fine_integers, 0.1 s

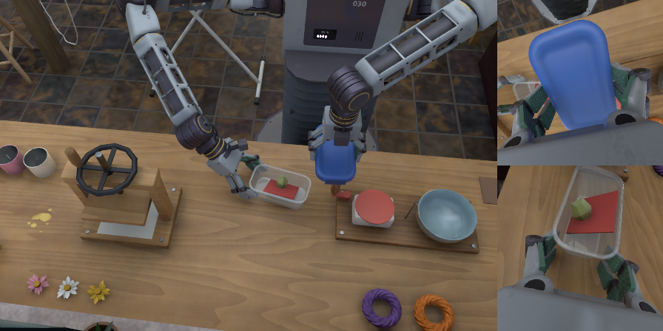R 554 -210 877, 13 66 -74, 98 -21 -1, 78. L 525 -5 1012, 0 0 -100, -5 100 0, 97. Camera 1151 -115 1913, -53 -10 -84, -13 99 -3
55401,-21033,87659,-19972,-16185,-7629,7772,52469,-535,101209,814,-31382,-75,9706

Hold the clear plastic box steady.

55409,-21032,87592,-19996,-16183,-7607,6804,53446,-2470,101164,4637,-31077,28,8499
